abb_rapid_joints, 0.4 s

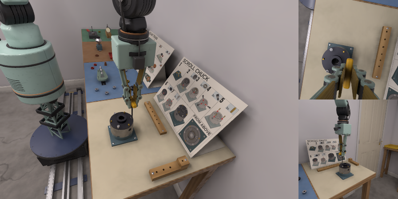R joints 108 41 98 0 41 33, -219 -766 1049, 0 0 -100, 63 -77 0, 14. Torso joints 220. Base. Camera -640 -920 1419, 77 15 -62, 27 -96 9
MoveAbsJ [108.0,41.0,97.5,-0.1,41.4,32.9], vmax, fine, tool0;
g_MoveTo 14.3;
Set_torso [220.4];
Set_base [0.0,0.0,0.0];

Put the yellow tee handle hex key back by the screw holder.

MoveAbsJ [108.0,41.1,97.5,-0.1,41.3,46.1], vmax, fine, tool0;
g_MoveTo 10.8;
Set_base [0.1,0.1,0.0];
